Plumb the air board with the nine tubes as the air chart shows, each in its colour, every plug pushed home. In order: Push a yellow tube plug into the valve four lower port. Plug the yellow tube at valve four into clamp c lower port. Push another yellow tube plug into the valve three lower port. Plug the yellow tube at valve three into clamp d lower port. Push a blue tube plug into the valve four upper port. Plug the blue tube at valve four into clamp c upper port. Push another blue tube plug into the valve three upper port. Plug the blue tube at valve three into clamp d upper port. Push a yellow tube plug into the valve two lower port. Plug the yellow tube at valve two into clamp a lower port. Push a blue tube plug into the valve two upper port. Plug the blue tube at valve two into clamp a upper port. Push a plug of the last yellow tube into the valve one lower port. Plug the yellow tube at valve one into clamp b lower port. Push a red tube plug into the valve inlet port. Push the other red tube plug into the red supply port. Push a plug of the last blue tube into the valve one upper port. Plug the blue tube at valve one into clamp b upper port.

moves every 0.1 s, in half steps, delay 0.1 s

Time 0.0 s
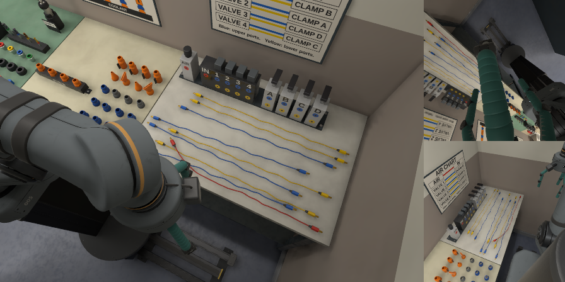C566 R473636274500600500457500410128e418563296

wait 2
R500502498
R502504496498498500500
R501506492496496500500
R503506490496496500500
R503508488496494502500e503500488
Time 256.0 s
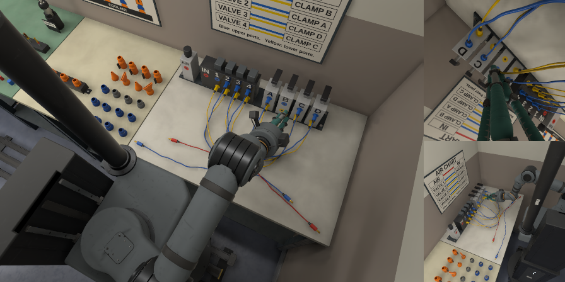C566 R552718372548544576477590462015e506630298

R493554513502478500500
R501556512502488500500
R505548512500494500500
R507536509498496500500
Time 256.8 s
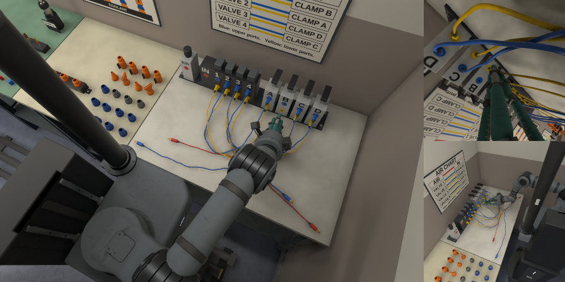C566 R551733377533544583484590459015e514645299

hold
hold
hold
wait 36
R503498506
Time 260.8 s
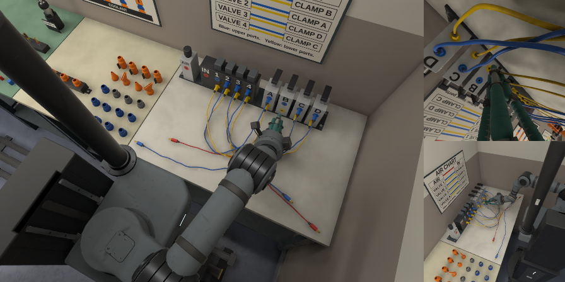C566 R551733377533544583484590459015e514645299

R505496512502502500500
R507496513
R507496511
R507498511
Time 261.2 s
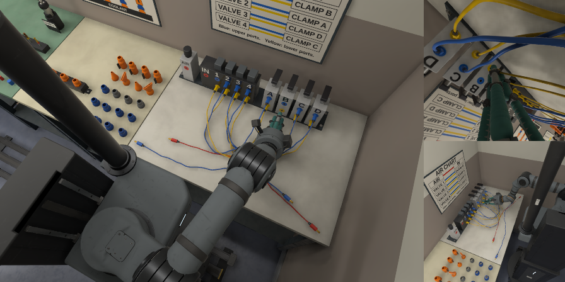C566 R552733379534544583483590460015e514645300

R505500512
R505500514
R507498513
R509498515
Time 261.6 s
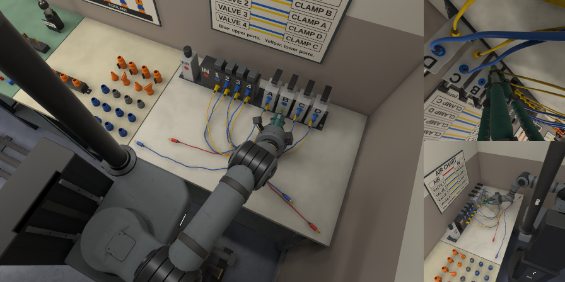C566 R553733381534544583483590459015e515646301

R510496519
R510496519
R512496521
R512496521
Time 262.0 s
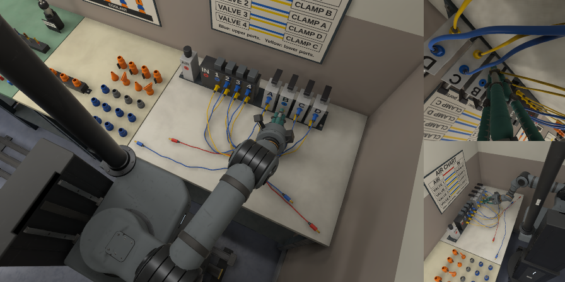C566 R554733383534545583483589458015e515646302

hold
R505498510
R503498506
R500500500
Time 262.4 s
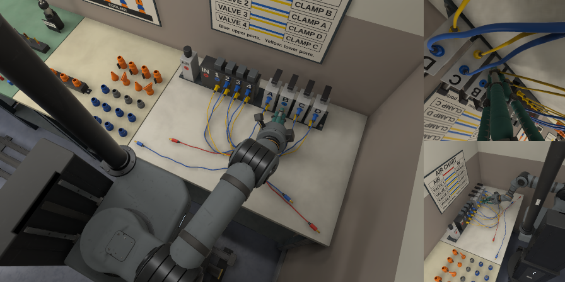C566 R554733384534545583483589459015e515646303

R498500496502500500500
hold
hold
hold
hold
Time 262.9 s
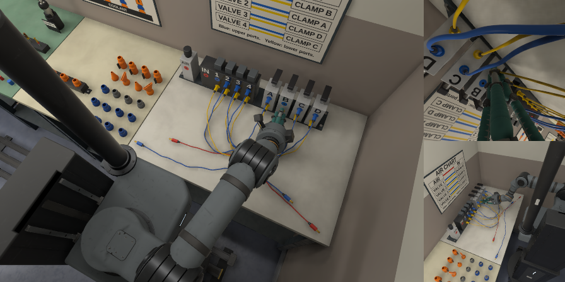C566 R554733384534544583483590460015e515646302

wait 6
R500500498500500500514
R500500498500500500512
hold
R500500500
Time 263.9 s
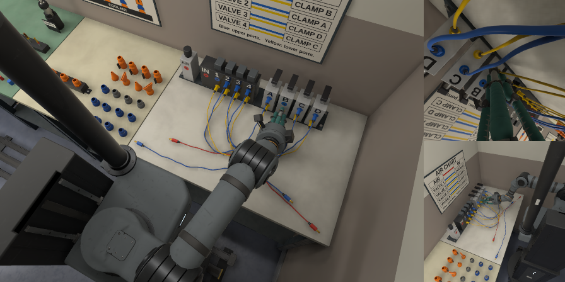C566 R554733383534544583483590460026e515646302

hold
hold
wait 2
R498482496500502500500
R495462488500504500500
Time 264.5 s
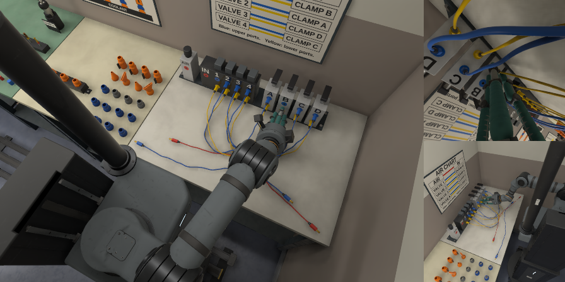C566 R554732383534544583483590460027e515646302

R492438481500506500500
R492426473500510500500
R493430462500518500500
R498444456500524500500
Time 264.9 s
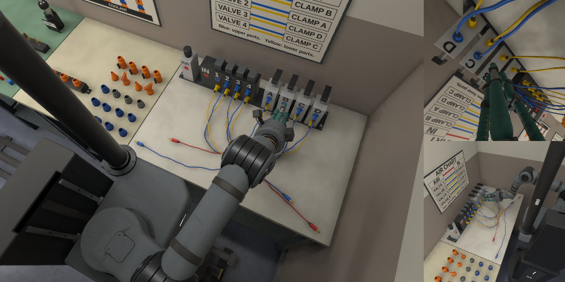C566 R553719378540544581480590461027e511634299

R506468459500530500500
R515492463500536500500
R517504464500538500500
R517504464500538498500
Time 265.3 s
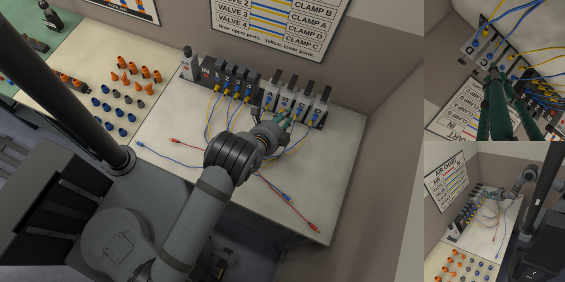C566 R555713369557544569472590467027e502626298

R515502461500536498500
R512502455500538500500
R512504451500538500500
R507504447498538498500
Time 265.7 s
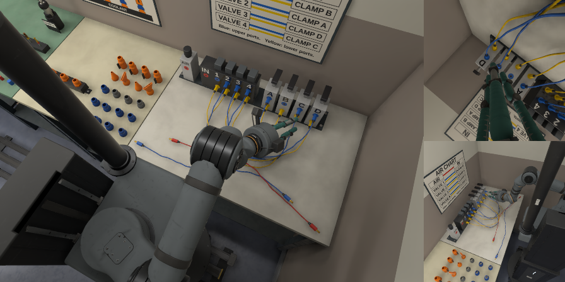C566 R558713360574544552464590476027e496626301

R505506441498538498500
R503508438500538500500
R502508434500538500500
R500510432500538498500
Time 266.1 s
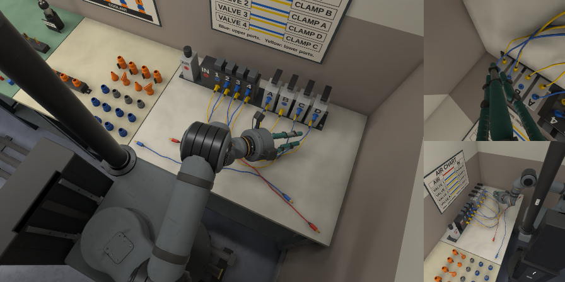C566 R559714347585544530459590486027e490627304

R498512428498538498500
R495512424498538498500
R495512422500538500500
R495514418500538500500
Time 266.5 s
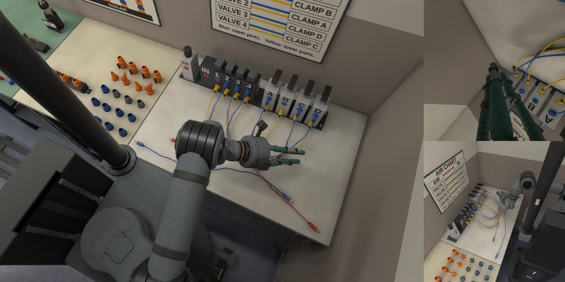C566 R559716332590543506457590497027e487629307

R493516416500538498500
R493518414500538498500
R491518414500538500500
R490518413498538500500
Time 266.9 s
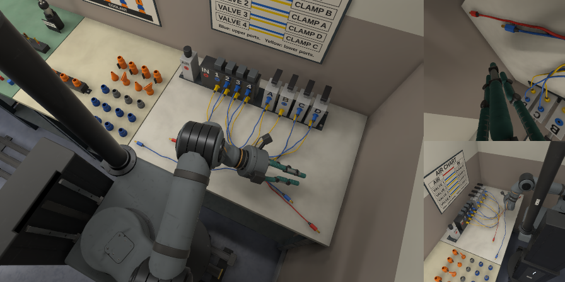C566 R558719314589543482458590509027e487632308

R491520414498538500500
R493526418500536500500
R500540432500534500500
R505550445500530498500
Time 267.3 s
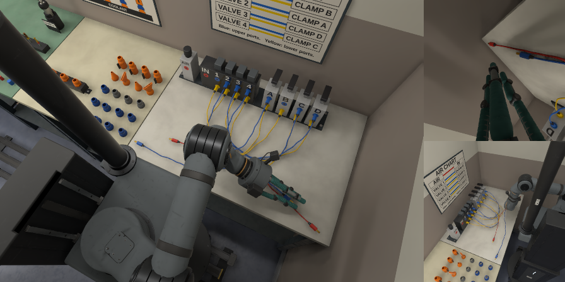C566 R556724296580543459462590520027e491636308

R507548467500520500500
R507538485500512500500
R503520494
hold
